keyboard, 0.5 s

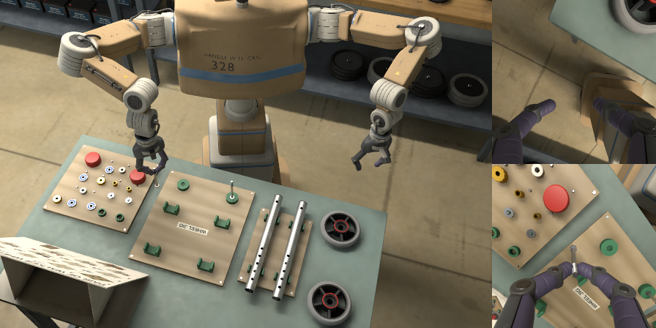R -267 1209 860, -1 100 -1, 88 1 47, 3, tips 0 -9 146, 0 11 147. L 404 1244 909, 0 100 0, -97 0 -24, 45, tips 0 31 146, 0 -30 146. Base. Camera 1344, 1 81 59, 100 -1 0

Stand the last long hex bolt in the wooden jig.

R> d65 f15 w28 x3 L> d1
